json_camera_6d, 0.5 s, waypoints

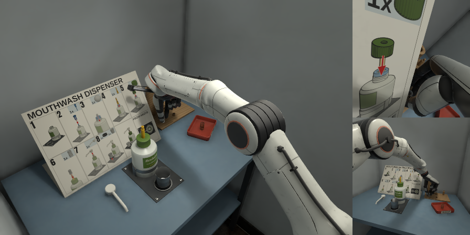R -60 -7 1120, -3 79 61, 17 -60 78, 8, tips 21 51 176, 34 81 178, 9 80 177, -14 57 86, -30 57 78. Camera 733, 3 -79 -62
{"arm": {"position": [-0.060, -0.007, 1.120], "rotation": [-0.984, -0.130, 0.121, 0.175, -0.600, 0.781], "gripper": 0.008, "thumb": [0.021, 0.051, 0.176], "index": [0.034, 0.081, 0.178], "middle": [0.009, 0.080, 0.177], "ring": [-0.014, 0.057, 0.086], "little": [-0.030, 0.057, 0.078]}}

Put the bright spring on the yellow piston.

{"arm": {"position": [-0.060, -0.015, 1.113], "rotation": [-0.984, -0.130, 0.120, 0.175, -0.600, 0.780], "gripper": 0.000, "thumb": [0.023, 0.063, 0.172], "index": [0.032, 0.074, 0.176], "middle": [0.009, 0.075, 0.175], "ring": [-0.015, 0.058, 0.081], "little": [-0.030, 0.059, 0.073]}}
